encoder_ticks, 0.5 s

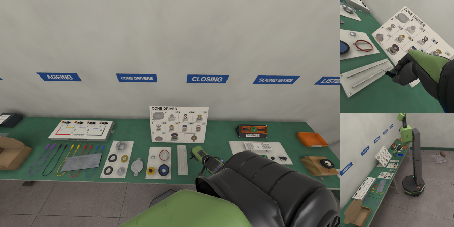R joints -39 28 109 -24 26, 289 -292 93, 17 -5 -99, 99 0 17, 2, tips 15 37 125, 24 53 125, 7 56 125, -10 42 58. Torso joints 907. Base. Camera 119 -34 857, 57 -28 -77, -44 -90 0
1599,2366,3293,1775,2347,2,15,37,125,24,53,125,7,56,125,-10,42,58,907,0,0,2048

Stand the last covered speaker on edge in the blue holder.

1600,2363,3294,1774,2344,0,16,44,122,23,50,125,6,53,124,-10,42,58,907,-1,0,1877
